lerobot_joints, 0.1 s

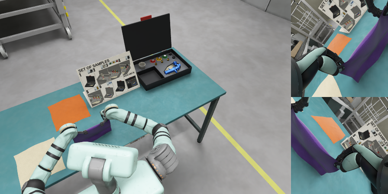R joints 41 35 -32 98 58 -94 65, 547 -167 116, 0 0 -100, 99 13 0, 0, tips 13 35 103, 17 46 104, 4 48 105. L joints 53 20 -44 90 53 -100 79, 544 28 121, 0 1 -100, -99 15 0, 0, tips 13 -35 102, 18 -46 104, 4 -47 104. Torso joints 319. Base. Camera -223 5 1180, 57 -35 -75, -52 -85 0
{"right_j1.pos": 41.5, "right_j2.pos": 35.2, "right_j3.pos": -32.1, "right_j4.pos": 98.4, "right_j5.pos": 58.1, "right_j6.pos": -94.4, "right_j7.pos": 65.3, "right_grip.pos": 0, "right_thumb_x.pos": 12.9, "right_thumb_y.pos": 34.8, "right_thumb_z.pos": 102.9, "right_index_x.pos": 16.7, "right_index_y.pos": 46.4, "right_index_z.pos": 104.3, "right_middle_x.pos": 4.0, "right_middle_y.pos": 48.0, "right_middle_z.pos": 105.1, "left_j1.pos": 52.9, "left_j2.pos": 20.2, "left_j3.pos": -43.8, "left_j4.pos": 89.8, "left_j5.pos": 53.0, "left_j6.pos": -99.8, "left_j7.pos": 78.8, "left_grip.pos": 0, "left_thumb_x.pos": 12.5, "left_thumb_y.pos": -35.3, "left_thumb_z.pos": 102.1, "left_index_x.pos": 17.9, "left_index_y.pos": -46.2, "left_index_z.pos": 104.2, "left_middle_x.pos": 3.7, "left_middle_y.pos": -47.2, "left_middle_z.pos": 104.4, "t1.pos": 319.0, "forward.pos": 0.0, "left.pos": 0.0, "turn_left.pos": 0.0}

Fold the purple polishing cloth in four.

{"right_j1.pos": 42.6, "right_j2.pos": 33.9, "right_j3.pos": -32.7, "right_j4.pos": 93.3, "right_j5.pos": 55.9, "right_j6.pos": -90.0, "right_j7.pos": 62.0, "right_grip.pos": 0, "right_thumb_x.pos": 14.7, "right_thumb_y.pos": 48.4, "right_thumb_z.pos": 97.2, "right_index_x.pos": 16.6, "right_index_y.pos": 36.7, "right_index_z.pos": 100.4, "right_middle_x.pos": 4.1, "right_middle_y.pos": 42.3, "right_middle_z.pos": 102.7, "left_j1.pos": 53.9, "left_j2.pos": 19.3, "left_j3.pos": -44.5, "left_j4.pos": 84.3, "left_j5.pos": 50.8, "left_j6.pos": -94.3, "left_j7.pos": 75.4, "left_grip.pos": 0, "left_thumb_x.pos": 14.4, "left_thumb_y.pos": -47.3, "left_thumb_z.pos": 97.0, "left_index_x.pos": 17.0, "left_index_y.pos": -36.7, "left_index_z.pos": 100.1, "left_middle_x.pos": 3.8, "left_middle_y.pos": -43.0, "left_middle_z.pos": 102.5, "t1.pos": 319.0, "forward.pos": 0.1, "left.pos": 0.3, "turn_left.pos": 0.0}
